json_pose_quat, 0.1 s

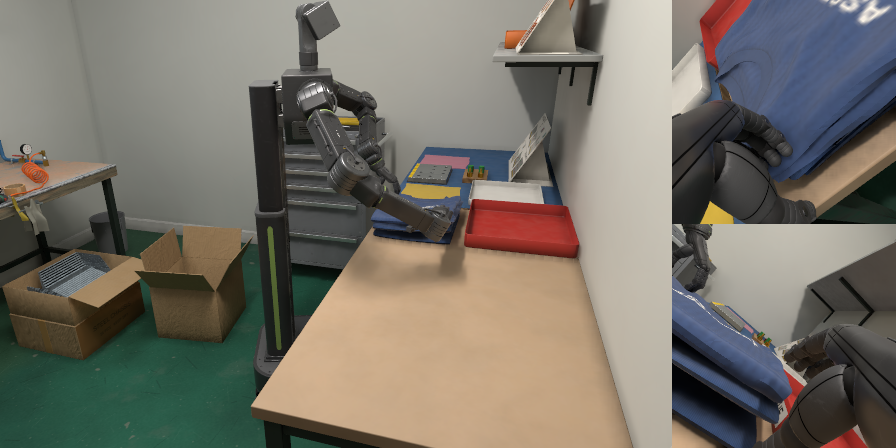R 455 -294 888, 22 60 -77, 27 72 64, 81, tips 12 -10 103, 18 89 104, 3 90 105, -11 90 102, -23 85 87. L 344 117 858, -7 3 -100, -94 34 8, 40, tips 12 -13 105, 18 -66 105, 3 -65 105, -10 -66 102, -24 -67 92. Base. Camera 88 -1776 1496, 2 93 -37, 100 -3 -2
{"right": {"position": [0.455, -0.294, 0.888], "rotation": [0.057, 0.165, 0.925, 0.337], "gripper": 0.081, "thumb": [0.012, -0.010, 0.103], "index": [0.018, 0.089, 0.104], "middle": [0.003, 0.090, 0.105], "ring": [-0.011, 0.090, 0.102], "little": [-0.023, 0.085, 0.087]}, "left": {"position": [0.344, 0.117, 0.858], "rotation": [0.021, 0.573, -0.819, -0.031], "gripper": 0.040, "thumb": [0.012, -0.013, 0.105], "index": [0.018, -0.066, 0.105], "middle": [0.003, -0.065, 0.105], "ring": [-0.010, -0.066, 0.102], "little": [-0.024, -0.067, 0.092]}, "base": [0.000, 0.000, 0.000]}

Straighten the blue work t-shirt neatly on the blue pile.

{"right": {"position": [0.456, -0.294, 0.888], "index": [0.018, 0.088, 0.104], "middle": [0.003, 0.089, 0.105], "little": [-0.024, 0.087, 0.085]}, "left": {"position": [0.344, 0.117, 0.871], "rotation": [0.024, 0.573, -0.819, -0.035], "gripper": 0.045, "thumb": [0.013, -0.014, 0.105], "index": [0.018, -0.071, 0.105], "middle": [0.003, -0.070, 0.106]}}
